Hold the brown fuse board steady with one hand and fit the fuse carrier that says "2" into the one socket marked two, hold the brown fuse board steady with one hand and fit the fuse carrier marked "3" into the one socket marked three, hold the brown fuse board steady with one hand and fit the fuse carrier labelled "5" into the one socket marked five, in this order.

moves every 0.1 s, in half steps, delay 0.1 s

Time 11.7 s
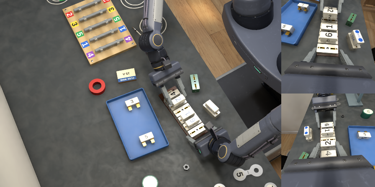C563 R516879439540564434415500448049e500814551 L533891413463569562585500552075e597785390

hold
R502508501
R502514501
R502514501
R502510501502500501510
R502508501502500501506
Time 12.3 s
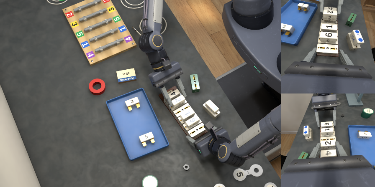C563 R516880439540564434415500448049e500815551 L533891413463569561585500552075e597785390

R502506501502500501512
R502500501
R502494501
R504484499
R505474497
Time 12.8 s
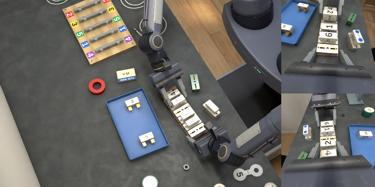C563 R516881439540564435415500448061e499815551 L533891413463570561585500552075e597785390

R505468495
R503470495
R505478497
R502490501
hold
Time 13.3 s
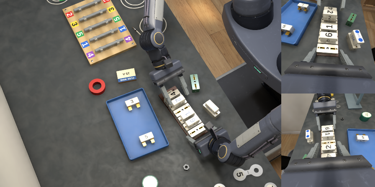C563 R517875438540564435415500448061e500811550 L533891413463569561585500552075e597785390

R502500501500500500465
hold
hold
hold
hold
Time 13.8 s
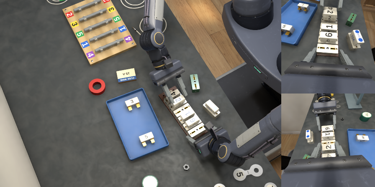C563 R517875438540564435415500448037e500811550 L533891413463569562585500552075e597785390

hold
hold
R501504502
R501510502
R501520502
R500524500
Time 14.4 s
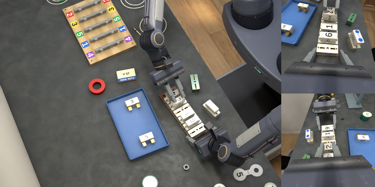C563 R517876438540564435415500448026e500811550 L533891413463569562585500552075e597785390

R501530502
R501532504
R500530506
hold
hold
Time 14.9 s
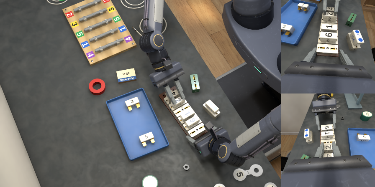C563 R517878437540563433415499448026e500814550 L533891413463569561585500552075e597785390

hold
R501516504506500502503
R501508504507504498509
R499492504513514489500
R495476505520524478516e506462493
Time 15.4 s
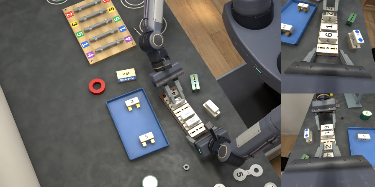C563 R517877438540563434413505452032e500812550 L533891413463569561585500552075e597785390

R487460503526538465500
R479458503531550454506
R470468504535560447500
R463480507536566441507
R456494509537566439500
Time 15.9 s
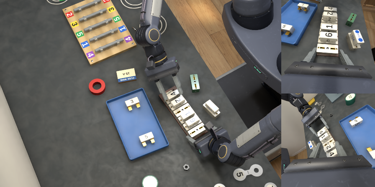C563 R511870439537566435410544493055e502801548 L533891413463569561585500552075e597785390

R450502509537566439506
R448504507534566441500
R448504507534568441507
R448506507534570441500
R448506509534568441506
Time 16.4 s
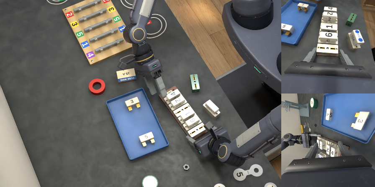C563 R498870440534568435460573556068e505794543 L533891413463569561585500552075e597785390

R450506509532568442500
R448506509533570440500
R450508507531570440500
R450514507531572440500e497508472
R457520507531572440500
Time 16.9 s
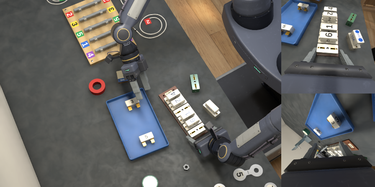C563 R485872442530570435539553575074e506791536 L533891413463570561585500552075e597785390

R461526506528570441500
R465528505527564447500
R471526507522556456500
R480520505517542469500
R489512503510526480500
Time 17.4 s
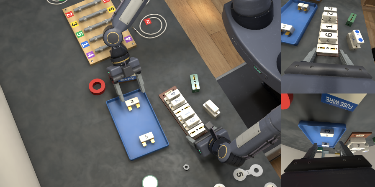C563 R475879443526572436590505543074e505794528 L533891413463570561585500552075e597785390

R494504500505512489500
R499502502501504496500
R501500502
hold
R502500501
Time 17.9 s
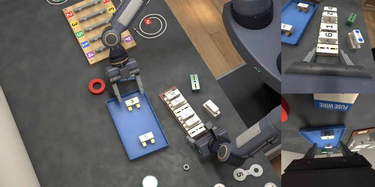C563 R474880443526572436593500538074e505795527 L533891413463569562585500552075e597785390

R502508501
R502518501
R501532502
R501540502499500502488
R502538501
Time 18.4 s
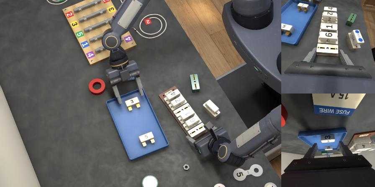C563 R474885443526572436593500538074e504797527 L533891413463569562585500552075e597785390

R502524501500500500500
R502514501
hold
hold
R501498502500500500460
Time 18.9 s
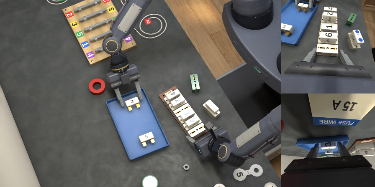C563 R474890443526572436593500538062e503801526 L533891413463569562585500552075e597785390

R501498502500500500460
R501498502500500500460
R501498502500500500490
R502498501500500500490
R502498501500500500490
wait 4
R502490501497496505500
R504478501495488511500
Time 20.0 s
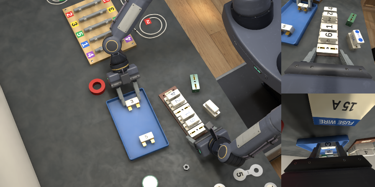C563 R474890443526572436593500538049e503801526 L533891413463569562585500552075e597785390

R504462499490476520500
R509450496487462532500
R519444493482448543500
R528442487476438552500
R543452480475432555500
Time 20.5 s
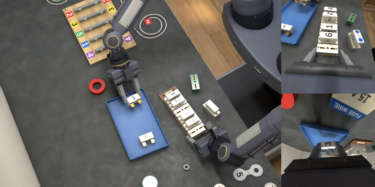C563 R476881442527572436577523559049e505796529 L533891413463569562585500552075e597785390

R552466475474430557500
R565476468472430557500
R567484466473432555500
R569484465471432554500
R572484463470432556500e497508505
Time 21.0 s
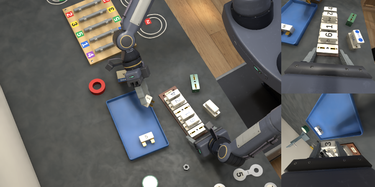C563 R489873435530571437510564576049e506792531 L533891413463569562585500552075e597785390

R571486465470432556500
R571486465470432556500
R571486465471434554500
R574486464469432556500
R572488463469432556500
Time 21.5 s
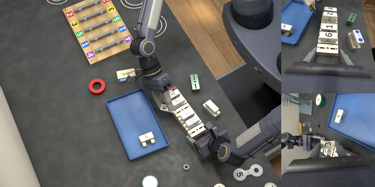C563 R507870426533571437438566542049e505793531 L533891413463569562585500552075e597785390

R569490465469434556500
R569496467467434555500
R566502468467434553500
R557508472471440548500
R548510476474448543500
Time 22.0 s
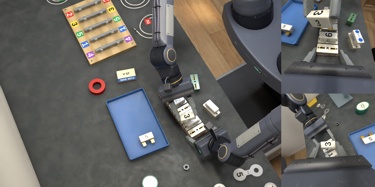C563 R525869416536570438407529478049e505797525 L533891413463569562585500552075e597785390

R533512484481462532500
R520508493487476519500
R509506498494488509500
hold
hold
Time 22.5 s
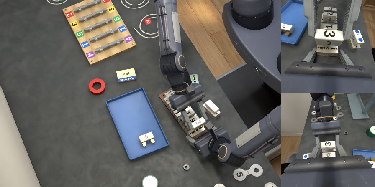C563 R533871412538569439415500448049e504802521 L533891413463569562585500552075e597785390

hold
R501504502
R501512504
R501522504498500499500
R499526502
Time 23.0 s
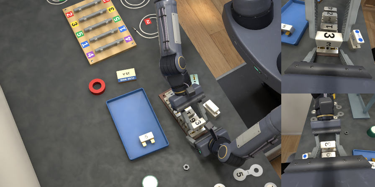C563 R533873412538569439415500448049e504803521 L533891413463569562585500552075e597785390

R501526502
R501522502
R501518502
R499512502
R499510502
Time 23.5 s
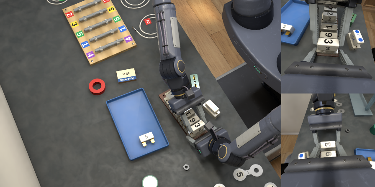C563 R533878412538568438415500448049e503807520 L533891413463569562585500552075e597785390

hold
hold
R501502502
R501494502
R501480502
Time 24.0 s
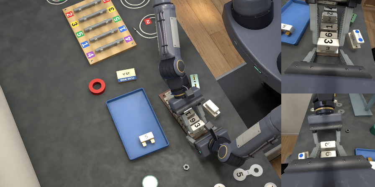C563 R533878412538568438415500448049e502808521 L533891413463569562585500552075e597785390

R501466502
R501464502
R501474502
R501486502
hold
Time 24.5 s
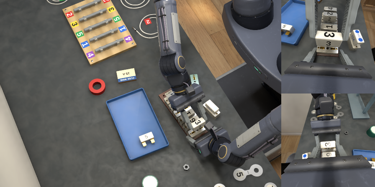C563 R532872413538569438415500448049e503803521 L533891413463569562585500552075e597785390

hold
hold
R502504501507500506500
R502512501516500510500
R502520501523500514500
R499524502523500514500
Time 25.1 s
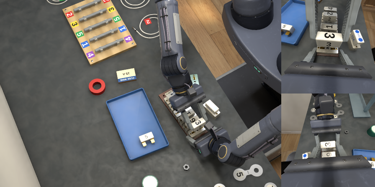C563 R533873412536573442415500447049e505800519 L533891413463569562585500552075e597785390

R499524502514500510500
R499520504
R499516504
R499512502500502500500
hold
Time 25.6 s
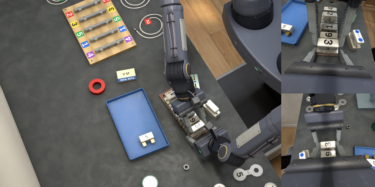C563 R533879412531581450415500447049e509796512 L533891413463569562585500552075e597785390

hold
hold
R499510502
R499514502
R499516502
R499512502502500501510
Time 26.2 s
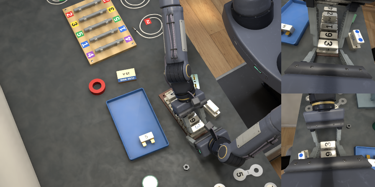C563 R533880412531581450415500448049e509797511 L533891413463569562585500552075e597785390

R499508502502500501506e496512499
R501506502501500502512
R502500501
R504494501
R502484501
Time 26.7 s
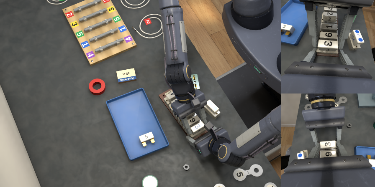C563 R532881412530582451415500448058e508798511 L533891413463569562585500552075e597785390

R505474497
R505468495
R505470495
R502480499
hold
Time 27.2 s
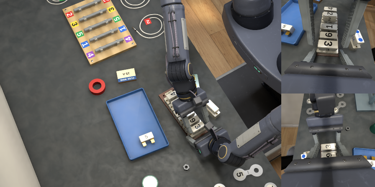C563 R533875411530582451415500448061e510795511 L533891413463569562585500552075e597785390

hold
R501500502498500499465
hold
R501498502500500500500
hold
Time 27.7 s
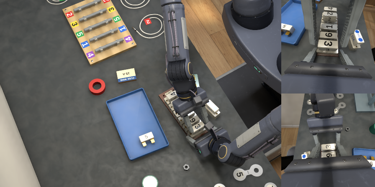C563 R533875411530581450415500448046e510795512 L533891413463569562585500552075e597785390

hold
hold
R501500502
R501506502
R501512502
R499520502
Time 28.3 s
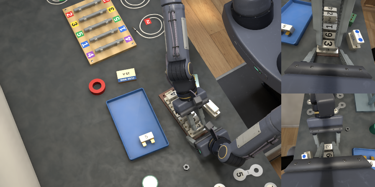C563 R533876411530581450415500448026e510795511 L533891413463569562585500552075e597785390

R499526502
R499534504
R499536504
hold
R499528502
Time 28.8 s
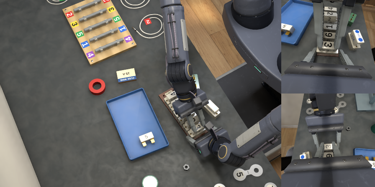C563 R533878411531581449415500448027e509797511 L533891413463569561585500552075e597785390

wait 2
R499522502
R499512502504504499507
R498496501506512493500
R493480502507522488513
R487464501512540478500
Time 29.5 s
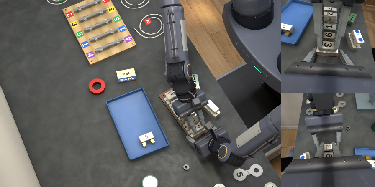C563 R533878411531581450413503451026e509797511 L533891413463570561585500552075e597785390

R483454502515554467518
R475462500517564459500
R467476501521568454506
R459488499521570452500
R452498500519572451506
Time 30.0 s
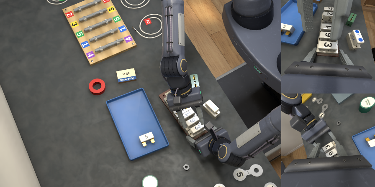C563 R528870411530579447406534498051e512789513 L533891413463569561585500552075e597785390

R451504499520572449500
R451504499520570449506
R449504499520568447500
R449504499520570447506
R449506499518570447500
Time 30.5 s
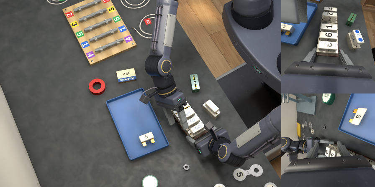C563 R515870410530576442448564556063e512790512 L533891413463569561585500552075e597785390

R451504499519568445505e493518494
R448506501519568443500e492522490
R449506499519566443500e495522488
R451508497519566443500
R455512498519564443500
